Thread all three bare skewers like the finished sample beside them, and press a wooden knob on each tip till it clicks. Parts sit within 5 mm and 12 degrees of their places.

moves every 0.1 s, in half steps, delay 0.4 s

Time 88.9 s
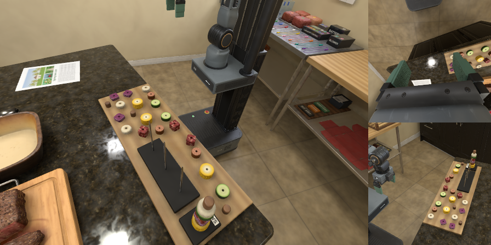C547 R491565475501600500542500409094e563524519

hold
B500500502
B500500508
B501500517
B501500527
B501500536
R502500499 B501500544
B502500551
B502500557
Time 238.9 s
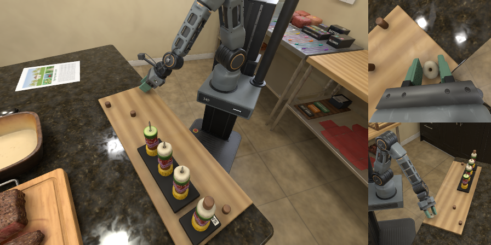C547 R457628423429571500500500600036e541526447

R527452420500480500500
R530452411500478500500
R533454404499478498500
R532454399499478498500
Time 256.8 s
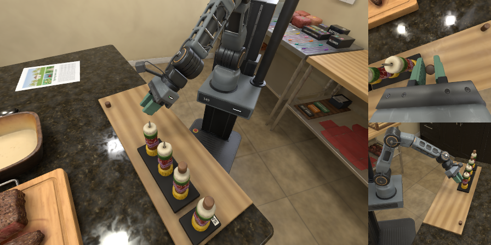C547 R476599351436571470457500590021e547528433

R541468418499488498500
R523480425499492498500
R503494442500494500500
R490502461
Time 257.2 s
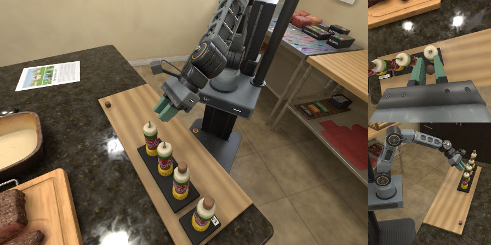C547 R489590334440571464448500586021e549530427

R489504481
hold
hold
hold
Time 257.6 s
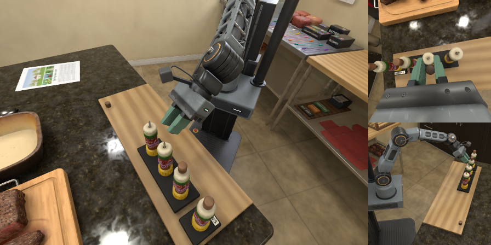C547 R493587320442571461444500583021e547534419

R492500496
R484502491
R480502489
R483504490498500501500
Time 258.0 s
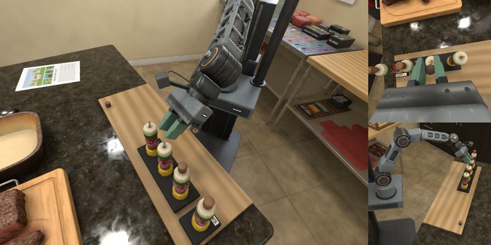C547 R492587319442571460443500582021e547535418

R490504492
R495508496
R499512498
R500518500
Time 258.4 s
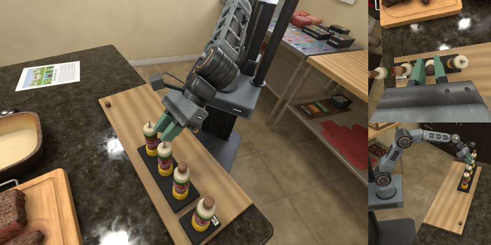C547 R489587317442571460443500582021e545536416

R500522500
R500520500
R499514498
R500510500
